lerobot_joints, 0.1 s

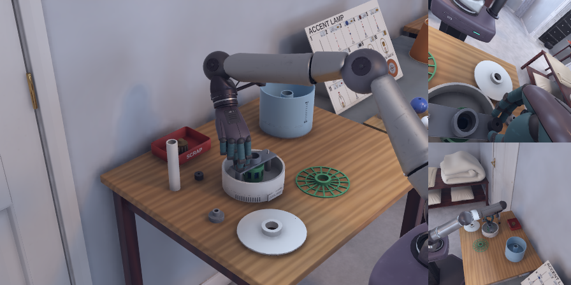R joints 13 55 46 54 -7 107 -130, 554 114 96, 1 4 -100, -90 43 1, 20, tips 15 29 124, 24 64 126, 6 63 125, -10 40 66, -21 39 60. Torso joints 488. Base. Camera -273 967 867, 63 -59 -52, -69 -72 -2
{"j1.pos": 13.0, "j2.pos": 54.7, "j3.pos": 46.0, "j4.pos": 53.8, "j5.pos": -6.7, "j6.pos": 106.6, "j7.pos": -129.8, "grip.pos": 21, "thumb_x.pos": 15.2, "thumb_y.pos": 28.9, "thumb_z.pos": 124.5, "index_x.pos": 23.7, "index_y.pos": 64.4, "index_z.pos": 125.8, "middle_x.pos": 6.3, "middle_y.pos": 63.4, "middle_z.pos": 125.5, "ring_x.pos": -9.9, "ring_y.pos": 40.5, "ring_z.pos": 66.0, "little_x.pos": -21.5, "little_y.pos": 38.7, "little_z.pos": 59.6, "t1.pos": 487.7, "forward.pos": 0.0, "left.pos": 0.0, "turn_left.pos": 0.0}

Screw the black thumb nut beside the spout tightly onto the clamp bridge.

{"j1.pos": 12.9, "j2.pos": 54.8, "j3.pos": 45.9, "j4.pos": 53.8, "j5.pos": -6.7, "j6.pos": 106.7, "j7.pos": -129.7, "grip.pos": 3, "thumb_x.pos": 16.2, "thumb_y.pos": 38.4, "thumb_z.pos": 121.3, "index_x.pos": 22.7, "index_y.pos": 57.8, "index_z.pos": 123.6, "middle_x.pos": 6.3, "middle_y.pos": 59.2, "middle_z.pos": 123.1, "ring_x.pos": -9.9, "ring_y.pos": 40.5, "ring_z.pos": 63.0, "little_x.pos": -20.5, "little_y.pos": 39.9, "little_z.pos": 56.3, "t1.pos": 487.7, "forward.pos": 0.1, "left.pos": 0.0, "turn_left.pos": 0.0}
